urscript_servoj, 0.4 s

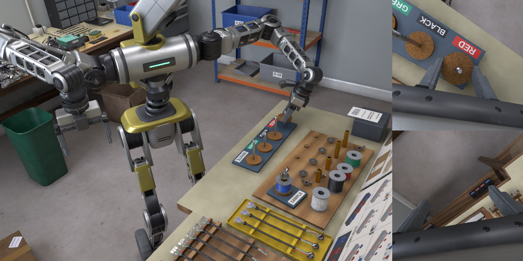R joints -13 127 21 118 -56 78 -145, 352 -305 291, 0 0 -100, 0 100 0, 110. L joints 82 103 -106 101 -75 83 -137, 208 480 67, -27 -31 -91, -76 65 0, 54. Torso joints 420. Base. Camera 1229 -304 868, -77 29 -56, 39 92 -7
servoj([-0.2306, 2.2194, 0.3708, 2.0520, -0.9697, 1.3571, -2.5278]) # right
rq_move(0) # right
servoj([1.4372, 1.7988, -1.8558, 1.7619, -1.3110, 1.4562, -2.3860]) # left
rq_move(130) # left
set_torso([0.420])
set_base([0.000, 0.000, 0.0000])

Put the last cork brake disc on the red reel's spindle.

servoj([1.3847, 1.7381, -1.9323, 1.7089, -1.2987, 1.3288, -2.4197]) # left
rq_move(153) # left
set_base([0.000, 0.000, -0.0001])
